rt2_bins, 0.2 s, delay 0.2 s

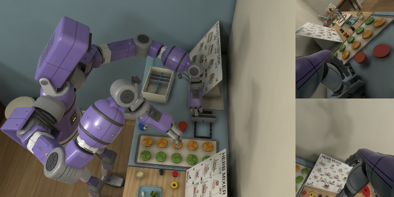R 521 -86 509, 0 0 -100, 100 0 0, 96, tips 15 -12 123, 21 106 124, 4 106 125, -13 107 122. L 549 310 81, 17 3 -99, -22 98 -1, 13, tips 15 -33 125, 23 -60 126, 6 -61 126, -10 -40 66. Base. Camera 717 -549 1395, -27 53 -81, 93 36 -8

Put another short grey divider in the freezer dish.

0 128 128 128 128 128 128 0 128 128 128 128 128 128 128 128 128 128 128 128 128 128 128 128 128 128 220 128 128 128 128 128 128 128 128 128 128 128 128 128 128 128
